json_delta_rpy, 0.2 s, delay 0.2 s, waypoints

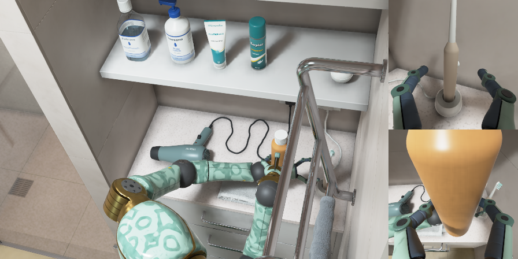R 436 10 334, 75 53 -40, 57 -82 0, 42, tips 0 -23 94, 0 29 96. L 579 -7 140, 77 -63 -7, -63 -78 -1, 60, tips 0 36 97, 0 -35 97. Camera -134 -540 1465, 32 55 -77, 76 -63 -13

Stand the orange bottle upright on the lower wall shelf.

{"right": {"position": {"x": 2.3, "y": 1.9, "z": 63.2}, "rotation": {"roll": -0.2, "pitch": -0.1, "yaw": -2.2}, "grip": 0.33, "thumb": {"thumb_x": 0.0, "thumb_y": 34.9, "thumb_z": -19.7}, "index": {"index_x": 0.0, "index_y": -52.9, "index_z": -40.1}}, "left": {"position": {"x": -8.0, "y": 5.4, "z": -0.1}, "rotation": {"roll": -0.1, "pitch": 0.5, "yaw": -0.1}, "thumb": {"thumb_x": 0.0, "thumb_y": 0.6, "thumb_z": -0.5}, "index": {"index_x": 0.0, "index_y": 0.3, "index_z": 0.0}}}
